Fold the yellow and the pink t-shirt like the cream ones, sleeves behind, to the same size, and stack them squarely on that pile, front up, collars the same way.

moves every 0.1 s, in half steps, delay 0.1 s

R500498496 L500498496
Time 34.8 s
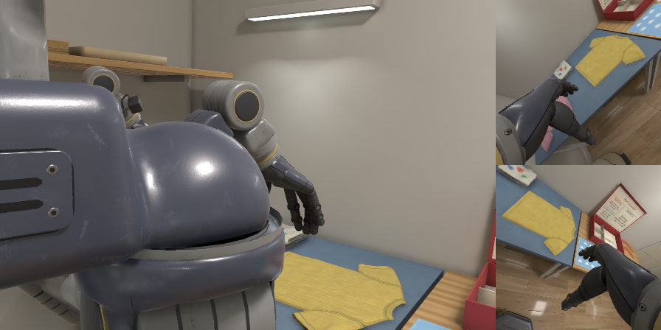C509 R516557418500600500577500564096t515488623i521606624m504606625r487607622l472604602e450558371 L452550479500600500423500436096t515512623i521394624m504394625r487393622l472396602e376551448

B503502502
B512507507
B523514514
B533520520
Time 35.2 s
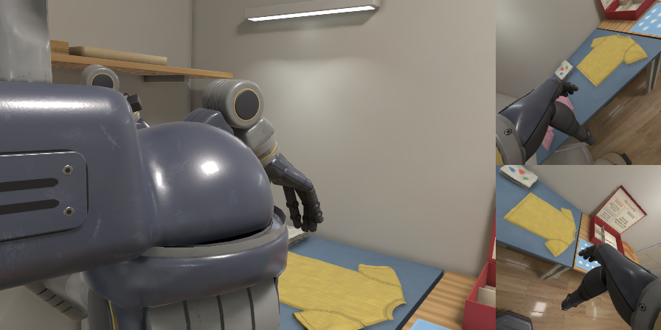C509 R516557424500600500575500566096t515488623i521606624m504606625r487607622l472604602e451558377 L450550484500600500424500434096t515512623i521394624m504394625r487393622l472396602e375551452

B541525525
B547529528
B551532531
B552533532
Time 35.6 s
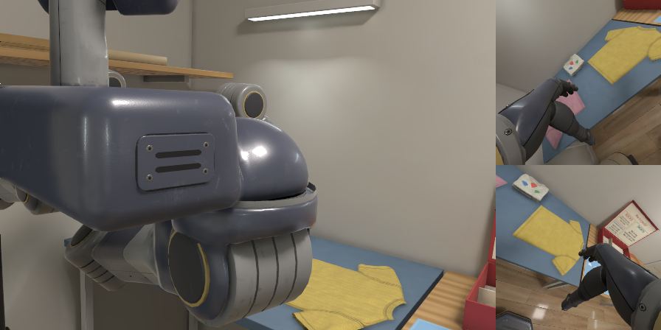C509 R516557455500600500569500572096t515488623i521606624m504606625r487607622l472604602e455558400 L445550508500600500430500428096t515512623i521394624m504394625r487393622l472396602e373551469

B550532531
B546529528
R498498494 B539524524
B531519520
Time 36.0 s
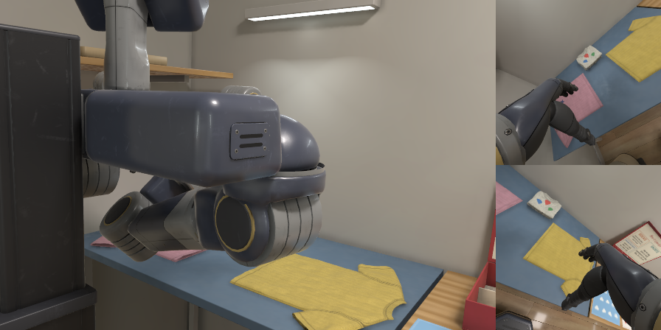C509 R512558485500600499563501578096t515488623i521606624m504606625r487607622l472604602e457558424 L437551532500600499437499422096t515512623i521394624m504394625r487393622l472396602e369551485

B522513514
B511507507
hold
hold
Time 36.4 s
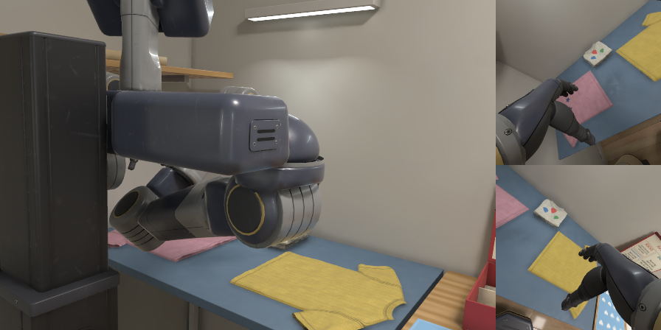C509 R511558493500600499561500580096t515488623i521606624m504606625r487607622l472604602e457558431 L434551538500600500439499421096t515512623i521394624m504394625r487393622l472396602e367551490

hold
hold
hold
hold
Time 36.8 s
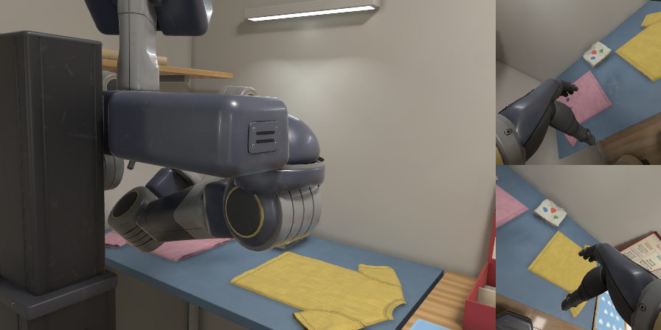C509 R511558492500600500561500580096t515488623i521606624m504606625r487607622l472604602e457558431 L434550537500600500439500421096t515512623i521394624m504394625r487393622l472396602e368551490

hold
hold
hold
R504498498
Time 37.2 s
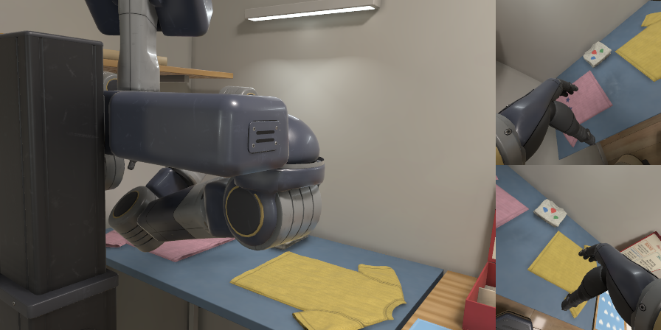C509 R511557492500600500561500580096t515488623i521606624m504606625r487607622l472604602e457558431 L434550537500600500439500421096t515512623i521394624m504394625r487393622l472396602e368551490

R508492502504502500500
R516484504510504500500e514506512
R522474504514506500500e524510520
R530468504516508500500e528508524
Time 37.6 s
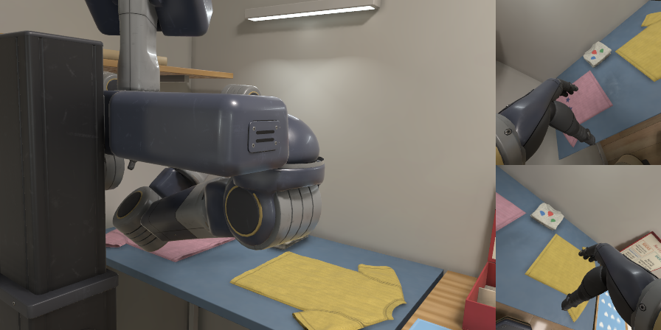C509 R515553494500600508563494577096t515488623i521606624m504606625r487607622l472604602e460559434 L434550537500600500439500421096t515512623i521394624m504394625r487393622l472396602e368551490

R536460504520510500500e534508528
R540454504522510498500e542512532
R542448504526510496500e552514534
R544442502528510496500e556516534
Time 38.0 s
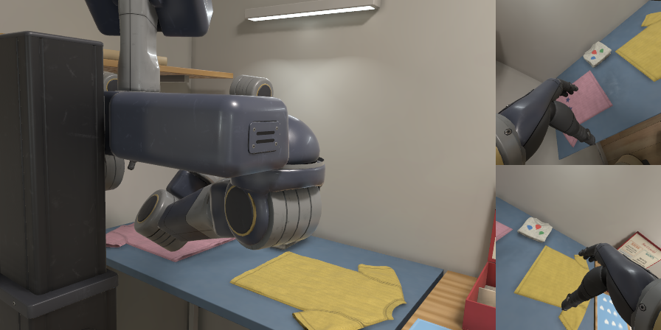C509 R523544496502597523568482571096t515488623i521606624m504606625r487607622l472604602e469562441 L434550537500600500439500421096t515512623i521394624m504394625r487393622l472396602e368551490

R546436500530510494500e564514534
R544434496532508492500e572518532
R540436492530506488500e578520528
R534438490528504486500e588520526
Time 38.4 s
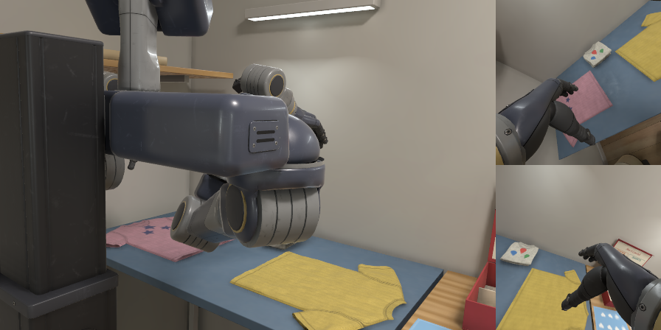C509 R533529497511589544571462560096t515488623i521606624m504606625r487607622l472604602e485565448 L435550537500600500439500421096t515512623i521394624m504394625r487393622l472396602e368551490

R528442488526500484500e596520520
R520450486524498482500e598520512
R512460486520496480500e602520504
R506474488514492480500e606520496
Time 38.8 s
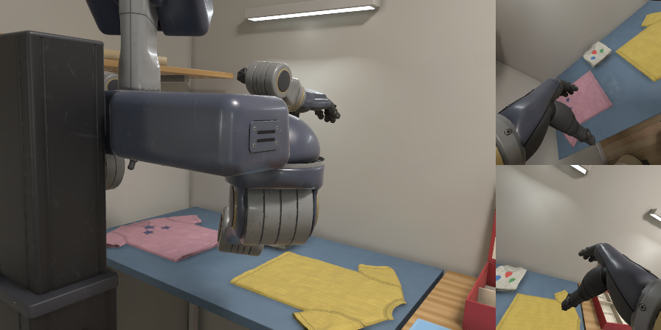C509 R538518496522577559563442552096t515488623i521606624m504606625r487607622l472604602e507570451 L435550537500600500439500421096t515512623i521394624m504394625r487393622l472396602e367551490

R504488490508492482500e606518488 L500498498
R506504492504494484500e604516478
R508518494502494488500e602516468
R508532494496492492500e598516460
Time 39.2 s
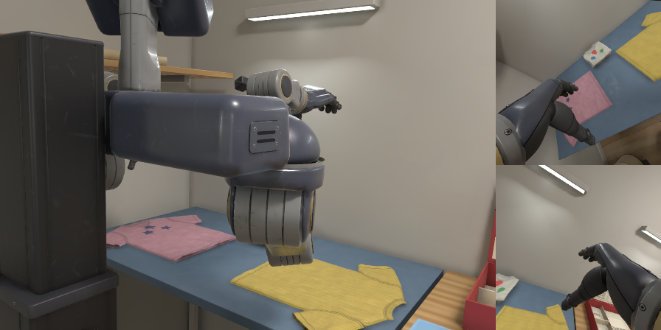C509 R539518495529572564552433552096t515488623i521606624m504606625r487607622l472604602e531574447 L434550537500600500439500421096t515512623i521394624m504394625r487393622l472396602e367551490

R508548492490492494500e594512452
R508562490484492496500e588512446
R510574486480494498500e580512440
R514582480478496502500e574512434
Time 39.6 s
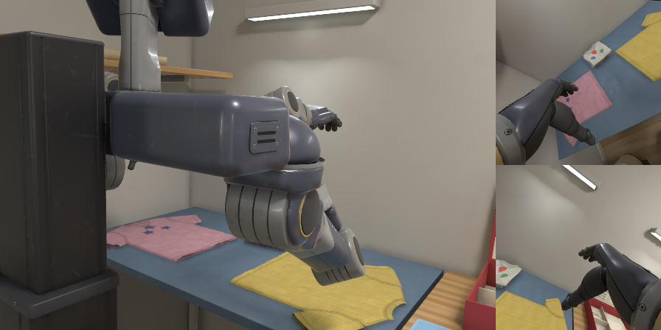C509 R541532493529577557547437562096t515488623i521606624m504606625r487607622l472604602e550576435 L434550537500600500439500421096t515512623i521394624m504394625r487393622l472396602e367551490

R514590474476496506500e566510430
R514594468472498508500e558508428
R514594462472500510500e548508430
R514592456472500512500e540508430
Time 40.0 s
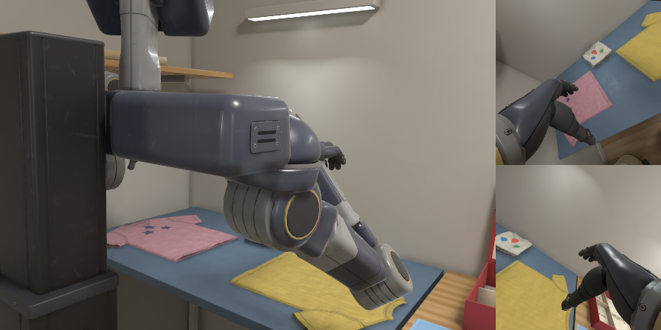C509 R544553486524588540549453574096t515488623i521606624m504606625r487607622l472604602e564579419 L435550537500600500439500421096t515512623i521394624m504394625r487393622l472396602e367551490

R510590452472502514500e534506432
R508584450472504516500e526504436
R504576448474504516500e520504442
R502566448476504516500e516504448
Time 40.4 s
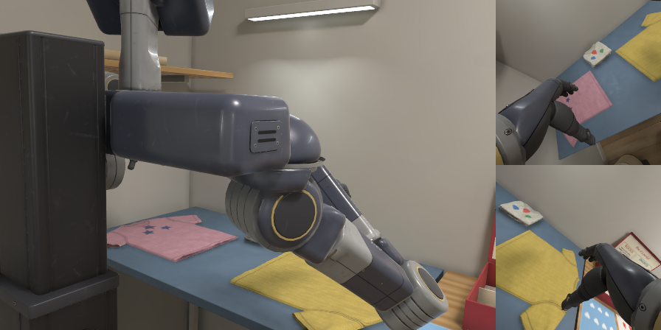C509 R545573475514597520554476580096t515488623i521606624m504606625r487607622l472604602e570580404 L434550537500600500439500421096t515512623i521394624m504394625r487393622l472396602e367551490

R500558450480504514500e512504452
R498550456482504512500e508504458
R498542460484504512500e504502464
R496532466486504510500e504500472
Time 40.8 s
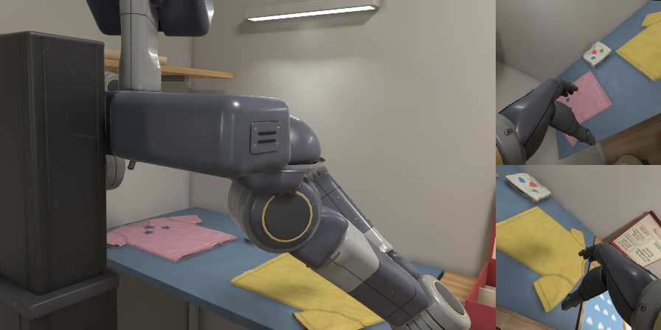C509 R545585464504600506559493581096t515488623i521606624m504606625r487607622l472604602e572581394 L434550537500600500439500421096t515512623i521394624m504394625r487393622l472396602e367551490

R496524474490504508500e502500482
R498514482494502506500e502502488
R498506490e502500494
R500502496e500498498
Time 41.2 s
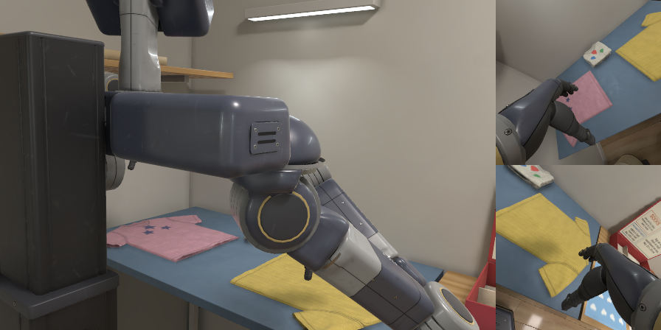C509 R544589460500600500560500580096t515488623i521606624m504606625r487607622l472604602e572581391 L434550537500600500439500421096t515512623i521394624m504394625r487393622l472396602e367551490

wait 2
R500498498
hold
R500498496
hold
R500498496
hold
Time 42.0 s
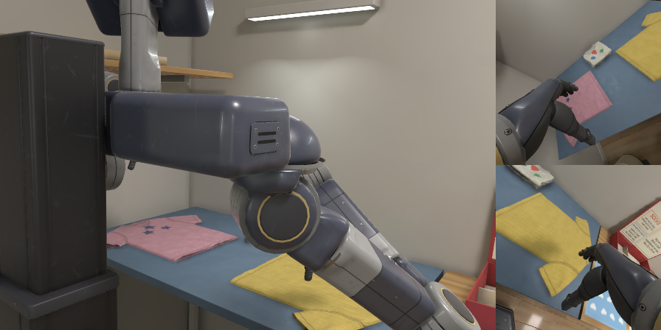C509 R544589460500600500560500580096t515488623i521606624m504606625r487607622l472604602e572581391 L435550537500600500439500421096t515512623i521394624m504394625r487393622l472396602e367551490

hold
R500500498t500501501i500499501m500498500r500498500l500499501 L506504494t500499500i500501500m500502500r500502500l500501501
R500502498t500510501i500490501m500490500r500490500l500493504e508488496 L514510492t500490501i500510501m500510500r500510500l500507504
R500506498t500511501i500487501m500488500r500488500l500492504e512482492 L524518490t500489501i500513501m500512500r500512500l500508504
R500506496500502500500t500515501i500487500m500488500r500488500l501492504e510484492 L532524486t500485501i500514501m500512500r500512500l500508504
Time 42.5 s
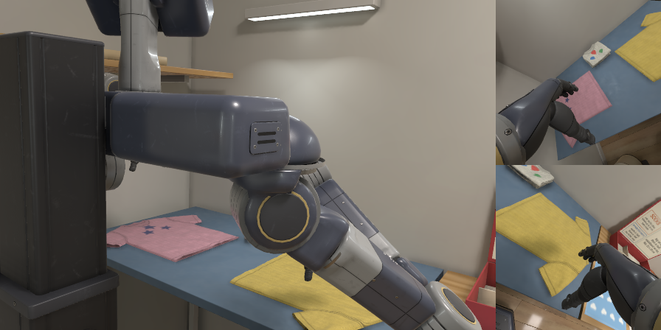C509 R544589460500600500560500580091t515494624i521599625m504600625r488600622l472601604e574579390 L437552537500600500439500421091t515506624i521401625m504400625r488399622l472399604e368552491

R500508496t500513500i500488500m500488500r500488500l501491504e508488492 L540528482t500487500i500512500m500512500r500512500l501509504
R500510498t500513500i500488500m500488500r500488500l500492503e508490490 L544532480t500487500i500512500m500512500r500512500l501508503
R500510498t500512500i500487500m500488500r500488500l500490502e506490490 L548536480t500488500i500511500m500512500r500512500l501510502
R500510496t500512500i500488500m500488500r500488500l500487501e504488490 L548538480t500488500i500512500m500512500r500512500l500513501
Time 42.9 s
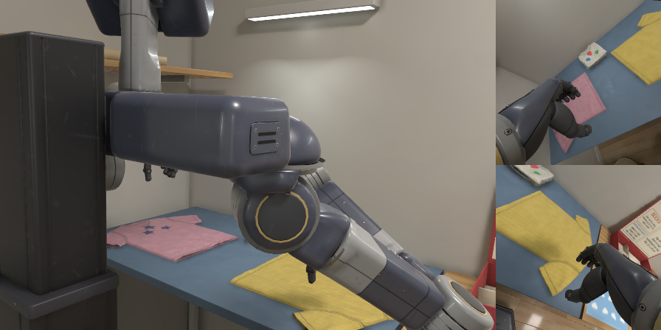C509 R544592460500600500561500579059t515510624i521583625m504585625r488585622l472589609e575577388 L446559533500600500439500421059t515490624i521417626m504415625r488415622l473410609e371555493

R500510496t500510500i500494500m500488500r500489500l500489500e502496490 L550540480t500490500i500510500m500512500r500512500l500511500
R498510498t500507500i500495500m500495500r500495500l500491500 L550540478t500493500i500506500m500505500r500505500l500509499
R498510498t500502500i500497500m500496500r500496500l500497500 L550538478t500498500i500503500m500504500r500504500l500503500
R500510496t500498500i500499500m500499500l500497500 L550538480t500501500m500501500l500503500
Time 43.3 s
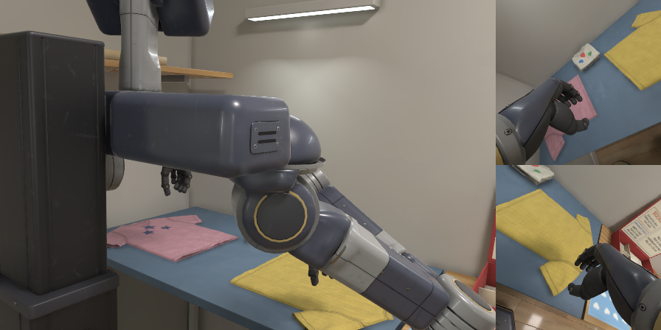C509 R544594460500600500561500580038t515521624i521573625m504574625r488574622l472576610e575577386 L457569529500600500439500421037t515479624i521428626m504426625r488426622l473424609e376559498

R500510496t500505499i500497499m500496499 L550540480t500497499i500503499m500503499
R500510498t500502500i500499500m500499500 L550538480t500498500i500500499m500501500
R500510498t500506499i500497500m500499500 L550538480t500496500i500502500m500501500e530508522
R498512498t500499500i500502500m500501500 L548540480t500492499i500504500m500502500
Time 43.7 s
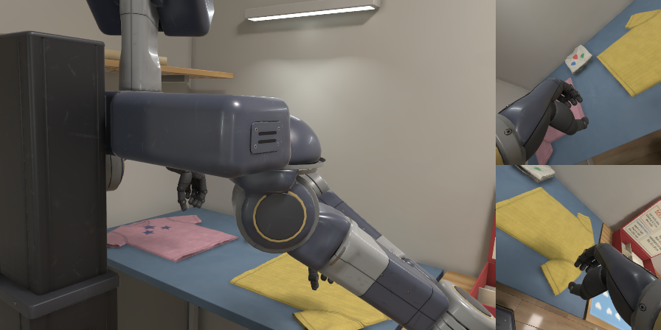C509 R544597460500600500561500579033t515523624i521571625m504571625r488572622l472574610e575578384 L470579525500600500439500421033t515477624i521430625m504429625r488428622l473426609e383562503

R498512496i500501500 L548540478t500501500i500499500m499500500
R500510496i500501500 L550538478i500498500m500499500
R500510498 L550538480m500499500
R498510498 L550540480
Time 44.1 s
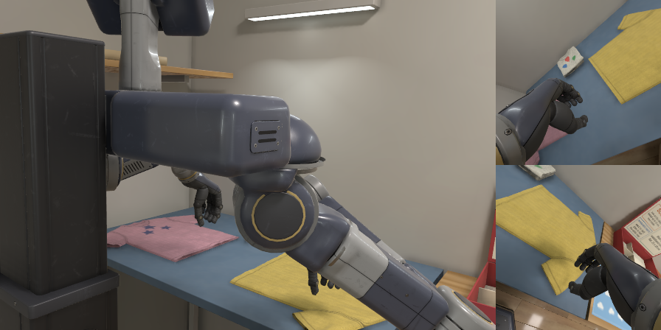C509 R544599459500600500561500579034t515523624i521572625m504572625r488572622l472574610e574580382 L480587521500600500439500421033t515477624i521429625m504429625r488428622l473426609e392565507

R498510498 L550540480e544512518
R498510498 L548538480e544512516
R500510498 L546536480e544516512
R500510496 L544536482e544516510
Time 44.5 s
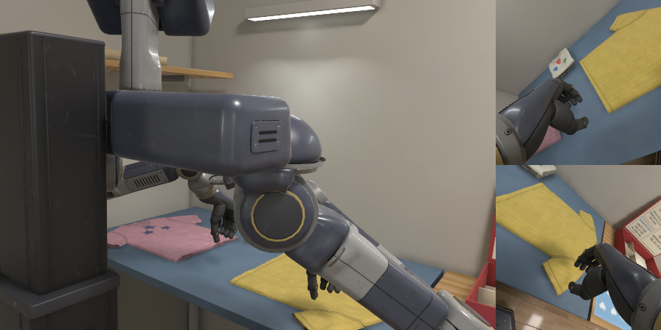C509 R543602459500600500561500579034t515522624i521571625m504572625r488572622l472574610e573581381 L491596517500600500439500421034t515478624i521429625m504429625r488428622l473426609e402568511

R498508496 L538532484e538514508
R498506498 L532526486e534512504
R498504500 L524518490e526508502
L516512492
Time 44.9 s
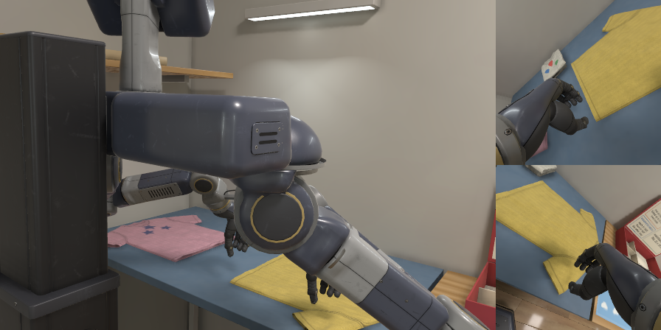C509 R543604459500600500561500579034t515522624i521571625m504572625r488572622l472574610e573581380 L500603514500600500439500421034t515478624i521429625m504429625r488428622l473426609e409571512

R498502498 L508506494
hold
hold
R500498498
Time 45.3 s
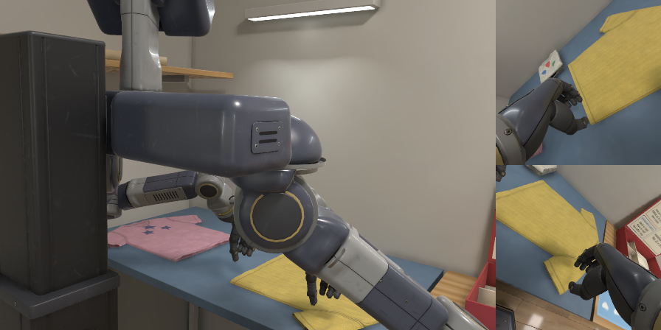C509 R543604459500600500561500579034t515522624i521571625m504572625r488572622l472574610e572581380 L501604514500600500439500421034t515478624i521429625m504429625r488428622l473426609e411572512

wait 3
L498498498
hold
hold
R498506498 L498504498
R496514498500500498500 L500512498502500498500
R496520498502500498500 L500520500
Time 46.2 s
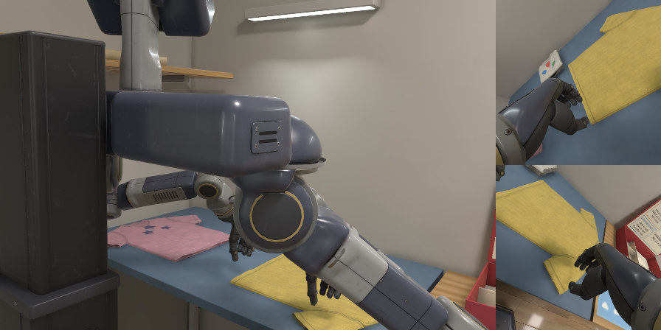C509 R543605459500600500561500579034t515522624i521571625m504572625r488572622l472574610e572582379 L501605513500600500439500421034t515478624i521429625m504429625r488428622l473426609e410572512

R496522500 L498524500502500498500
R496524500502500498500e498502490 L500524500
R496524498 L500524498502498498500
R496524498502500498500 L500524500504498498500
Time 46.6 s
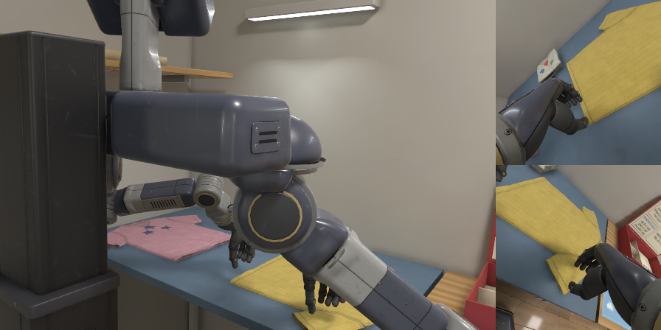C509 R543610459502600501561498579034t515522624i521571625m504572625r488572622l472574610e571583377 L501610514502600501439502420034t515478624i521429625m504429625r488428622l473426609e409576509

R494524498504500498500 L500524500
R496520498 L500520500502500498500e494504496
R496516498 L500514500
L498508498
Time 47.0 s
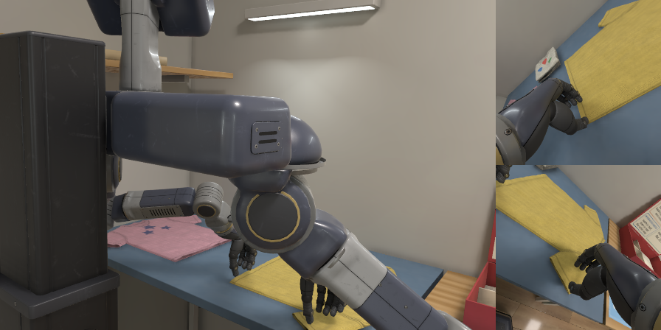C509 R542615459503600503561496579034t515522624i521571625m504572625r488572622l472574610e570584374 L502615514503600503440504420034t515478624i521429625m504429625r488428622l473426609e407577508

L498502498
hold
hold
R500500498 L500500498
R500502498 L500504500
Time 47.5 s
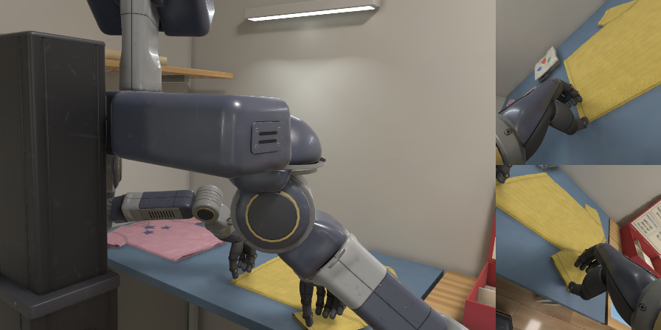C509 R542616459502600503561496579034t515522624i521571625m504572625r488572622l472574610e570584374 L502616514503600503440504420034t515478624i521429625m504429625r488428622l473426609e407577508

R498504498 L500506500
R498506500 L498506498
R500506500 L498504498
R500504498 L498504498
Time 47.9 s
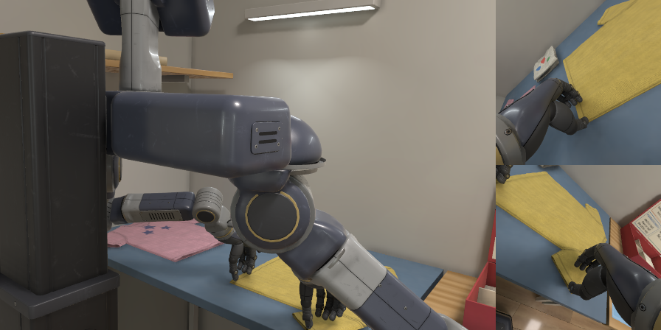C509 R542617459503600503561496579034t515522624i521571625m504572625r488572622l472574610e569585374 L502617514503600503440504420034t515478624i521429625m504429625r488428622l473426609e407578507

R498502498 L500504500
R498502498 L500504500
L500504498
R500502500 L498506498
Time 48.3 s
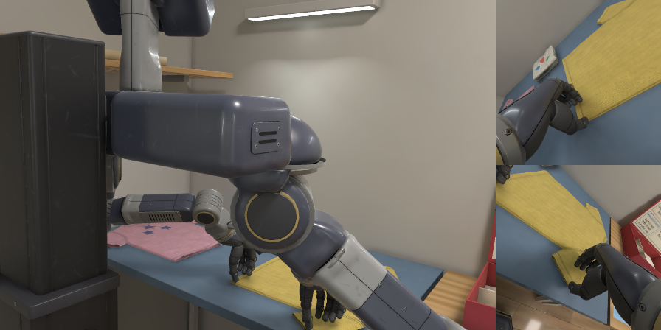C509 R542618459503600503561496579034t515522624i521571625m504572625r488572622l472574610e569585373 L502619514503600503440504420034t515478624i521429625m504429625r488428622l473426609e407578507

L498506500
R498500498 L500504500
R498500498 L500502498
hold
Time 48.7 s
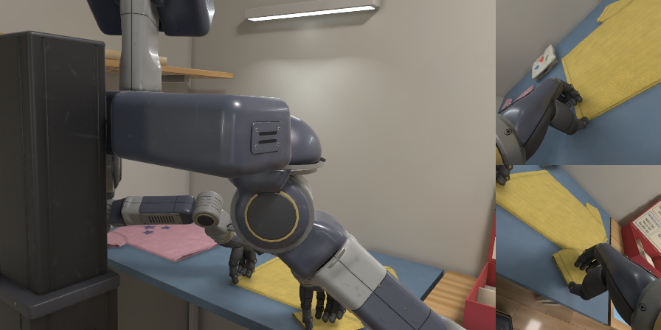C509 R542618459502600503561496579034t515522624i521571625m504572625r488572622l472574610e569585373 L502620514503600503440504420034t515478624i521429625m504429625r488428622l473426609e407579506

hold
R500500498 L498500498
R500504498 L498502498
R500506498 L500504498
R498506498 L500504498
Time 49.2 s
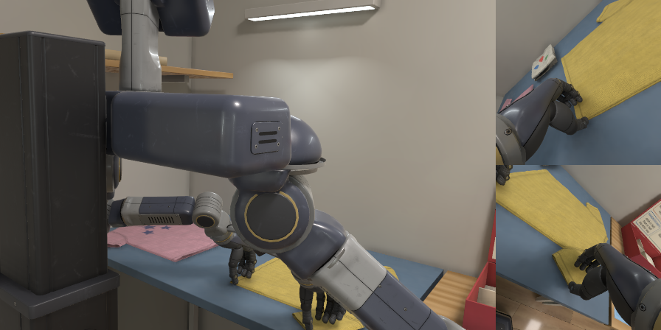C509 R542619459502600503561496579034t515522624i521571625m504572625r488572622l472574610e569585373 L502621514503600503440504420034t515478624i521429625m504429625r488428622l473426609e407579506

R498504498 L500504498
R500502500 L500506500
R500502500
R500504500
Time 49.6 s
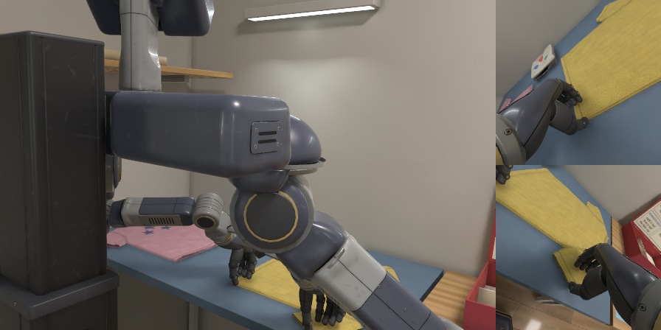C509 R542620459502600503561496579034t515522624i521571625m504572625r488572622l472574610e569585372 L502621514503600503440504420034t515478624i521429625m504429625r488428622l473426609e407579506

R500504500
R500504500
Rr500497500l500497500
R500504498t500505500i500498500m500499500r500495500l500495500 L498504498t500499501
Rt501509499i500496500m500498500
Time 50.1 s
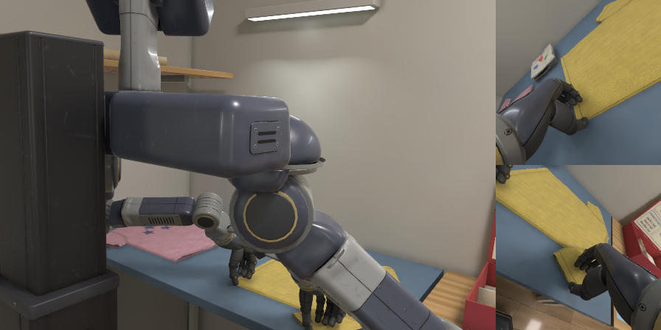C509 R542621459502600503561496579032t515524624i521571625m504571625r488569622l472571610e569585372 L502621514503600503440504420034t515477624i521429625m504429625r488428622l473426609e407579506

hold
Rm500498500r500498500l500498500 L500506500
Rt500501500i500498500m500498500r500497500l500497500
Rt500499501i500499500
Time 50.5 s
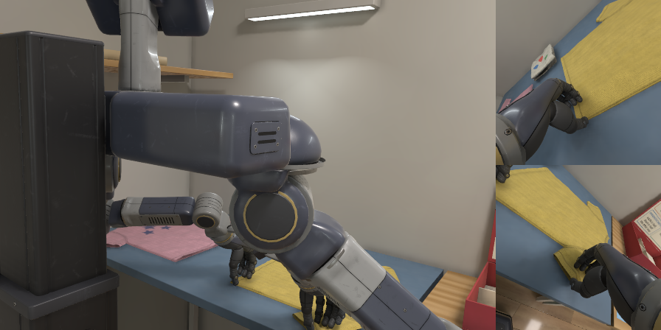C509 R542621459502600503561496579023t515530623i521568625m504569625r488566622l472568610e569585372 L502621514503600503440504420033t515477625i521429625m504429625r488428622l473426609e407579506

Rt500498501r500498500l500498500 Lt501500500
Rr500498500l500498500
Rt500498501m500499500 Lt501498499r500503500l500503500
R500504500t500497501r500501500l501500500 L500506502t501493499i500502500m500501500r500506500l500505500
R500504502m500501500r500504500l500504500 Lt501488497i500505499m500502499
R500504502t500496501m500499500l500505500 L502504504t502478495i500509498m500505499
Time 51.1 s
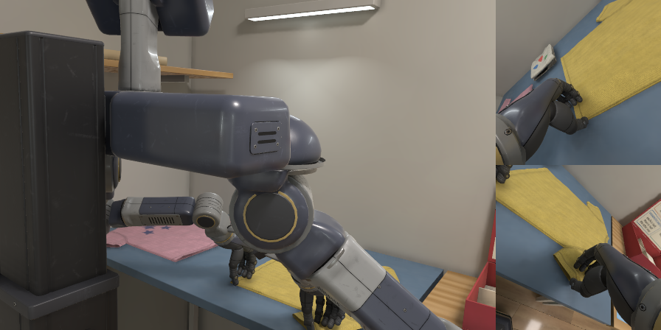C509 R542621459502600503561496579023t515529624i521567625m504568625r488564622l473566610e569585372 L502621514503600503440504420031t515476624i521430625m504429625r488432622l473430609e407579506

R502504502t500499500i500498500m500497500r500501500l500502500 L502504504t503472490i500514496m500507498l500502500
R502504502t501505499m500499500r500496500l500497500 L502504502t503474489i499515496m500508498r500501500
R502504502t501514496i500494498m500498499 L502504502t502482491i499512496m500507498r500503500l500503500
R502504502t503523493i500489497m500496498l500496500 L502504502t501488494i499511497m500505499r500504500l500504500
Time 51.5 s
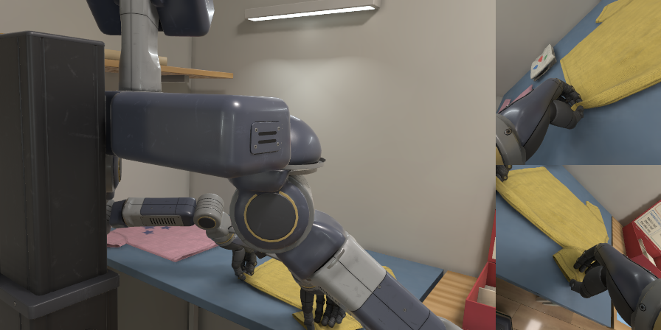C509 R543621460502600503561496579021t515530623i521565625m504567625r488565622l472567610e569585373 L503621515503600503440505420000t517453618i521439623m504437623r488434622l473432609e407580506

R502504502t503527489i499485495m500493498 L502504504t502486494i500512497m500504500r500504500l500504500
R502502502t503522490i499487496m500493498r500499500 Lm500504500r500503500l500503500
R502502502t502518491i499488496m500494499r500498500l500498500 L500506504t502484493i500514496m500505499r500503500l500503500
R504502502t503518491i500486495m500495499r500497500l500497500 L502506504t502483492m501505498r500503500l500503500
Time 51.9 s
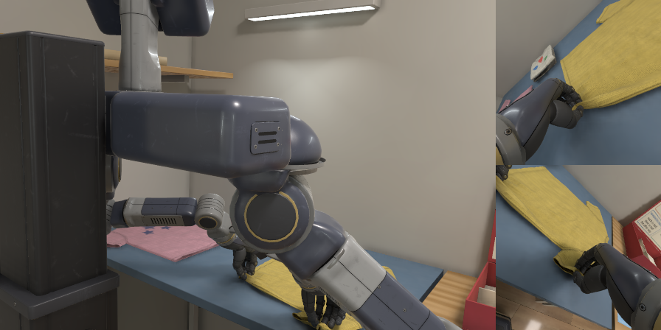C509 R543621461502600503561496579000t516547619i520560624m504560622r488562622l472564610e569585373 L503621516503600504440505420000t517453619i521439624m504440623r488439622l473437609e408580506

R504504502t503518491i500485495m500496499r500497500l500496500 L502506504i499515495m501505499l500503500
R502504502t503519490i500484494m500496499r500497500 Lt502481490i499517494m501506498r500502500
R500504502i499484494m500495499r500497500l500497500 L500506502t502480490l500502500
R500504502t504520490i499483494 L500506502t502480489m500506497r500502500
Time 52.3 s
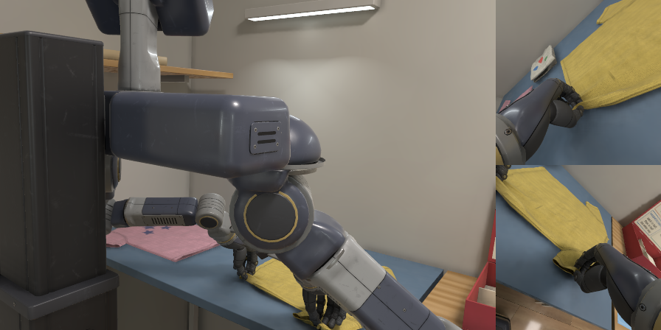C509 R544621461503600503561496579000t515548619i521559624m504558623r488559622l472560610e569585373 L504621516504600504440505420000t517453620i520439624m505441623r488442622l473440609e408579507

Rr500498500 Lt502479489i500518493m500507498
Rt504520489m501495498l500499500 Ll500501500
Rt504521489i498482493m501494498r500498500l500498500
Lt502478488i499519493m500507497r500501500l500501500
Rt504522488 Ll500501500
Ri499481493m500493498r500499500l501499500 L500504500r500501500
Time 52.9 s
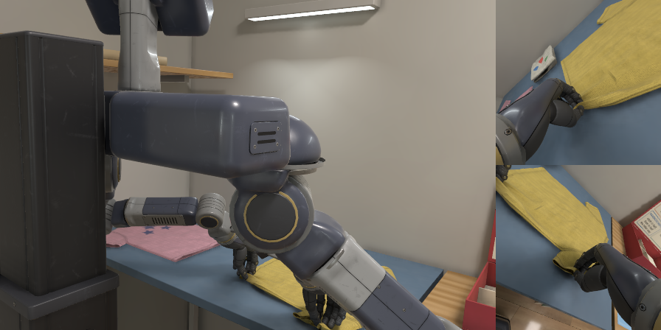C509 R544621462503600504561496579000t515548620i521559625m504557624r488555622l472557610e569585373 L504621517504600504440505420000t518453620i522439625m504442624r488444622l472442609e408579507

Rr500499500 Li498520493m500507497r500501500l500501500
Rm500493497 L500506500
Rt504524487i498481492r500498500l500499500 Lt502477488i499520492m500508497r500501500l500501500
Rm501493497 Li500520492r500501500l500501500
Lt502476487l500501500
